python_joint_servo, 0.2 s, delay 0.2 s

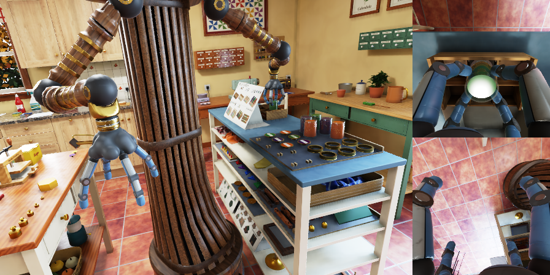R joints -62 -48 69 122 45 -98 -81, 376 -506 155, 0 0 -100, 0 100 0, 195, tips 0 -110 179, 109 0 179, 0 109 179, -109 0 179. L joints 60 58 90 70 -60 -79 63, -12 907 99, 0 -1 -100, 96 28 0, 61, tips 0 41 179, 40 0 178, 0 -40 178, -42 0 178. Torso joints 642. Base. Camera 1030 -733 505, -71 62 -33, 68 73 -9
right.servo_j([-1.085, -0.846, 1.209, 2.137, 0.786, -1.704, -1.407])
right.gripper.move(0.195)
right.move_thumb(0.000, -0.110, 0.179)
right.move_index(0.109, 0.000, 0.179)
right.move_middle(0.000, 0.109, 0.179)
right.move_ring(-0.109, 0.000, 0.179)
left.servo_j([1.043, 1.006, 1.575, 1.223, -1.039, -1.386, 1.103])
left.gripper.move(0.061)
left.move_thumb(0.000, 0.041, 0.179)
left.move_index(0.040, 0.000, 0.178)
left.move_middle(0.000, -0.040, 0.178)
left.move_ring(-0.042, 0.000, 0.178)
torso.move(0.642)
base.move(0.000, 0.000, 0.000)

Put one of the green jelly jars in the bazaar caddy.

right.servo_j([-1.085, -0.845, 1.208, 2.137, 0.785, -1.703, -1.406])
left.servo_j([1.048, 1.005, 1.588, 1.206, -1.041, -1.363, 1.106])
left.gripper.move(0.046)
left.move_thumb(0.000, 0.020, 0.170)
left.move_index(0.012, 0.002, 0.165)
left.move_middle(0.000, -0.012, 0.165)
left.move_ring(-0.013, 0.001, 0.165)
